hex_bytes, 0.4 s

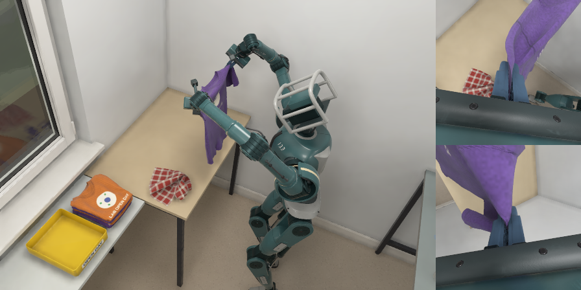R 133 1120 1690, -43 86 26, -79 -50 35, 3. L -16 1120 1366, -7 72 69, 100 6 4, 3. Base. Camera 1649, 5 70 71, 100 -7 0

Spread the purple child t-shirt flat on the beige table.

800800800800800800F1B800800800800800800F4281A7F7800
